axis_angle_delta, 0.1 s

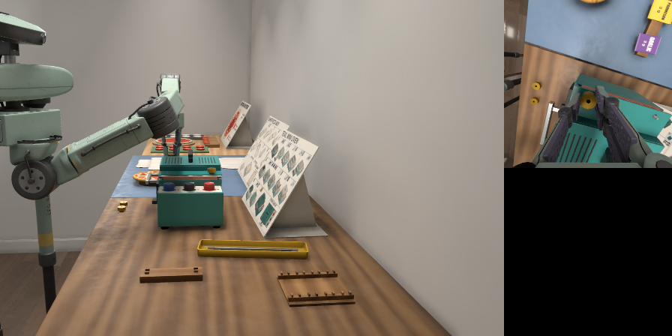R 364 489 174, 0 0 -100, 71 70 0, 24. Base. Camera 1199 -1028 473, -32 93 -20, 94 33 2

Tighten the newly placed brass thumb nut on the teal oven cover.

position: 0.0 0.1 0.0; rotation: 0.00 0.00 -1.00 31.6; gripper: 2.0
base: 0.0 0.0 0.0
